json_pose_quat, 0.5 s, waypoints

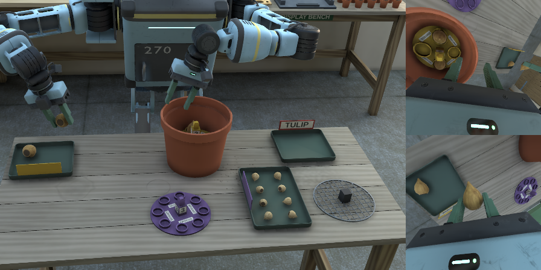R 442 -354 940, -1 33 -94, 22 92 32, 41. L 455 -13 1006, 10 -37 -93, 1 -93 37, 50. Base. Camera 1711 -147 1780, -81 14 -58, 13 99 5
{"right": {"position": [0.442, -0.354, 0.940], "rotation": [0.021, -0.106, -0.980, -0.166], "gripper": 0.041}, "left": {"position": [0.455, -0.013, 1.006], "rotation": [0.187, 0.981, 0.015, 0.046], "gripper": 0.050}, "base": [0.000, 0.000, 0.000]}

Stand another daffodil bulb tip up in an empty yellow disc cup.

{"right": {"position": [0.428, -0.231, 0.980], "rotation": [0.182, -0.477, -0.807, -0.299], "gripper": 0.038}, "left": {"position": [0.426, -0.100, 1.012], "rotation": [0.428, 0.903, 0.020, 0.041]}}
